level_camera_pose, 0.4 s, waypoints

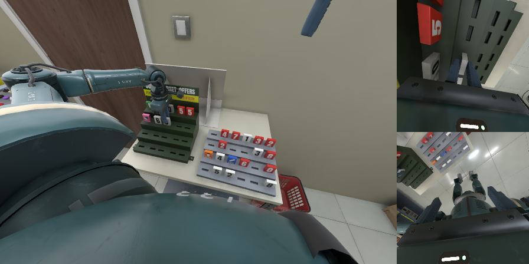R 158 19 126, 0 100 0, 80 0 -60, 110. L -157 426 484, 1 100 0, -23 0 -97, 19. Base. Head 37 47. Camera 558, 0 73 68, 100 0 0
R539505281500600500580500440110 L461607371501600500477500403019 B500500500 E500500

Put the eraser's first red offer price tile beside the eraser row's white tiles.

L461605371501600500477500403024 E499499
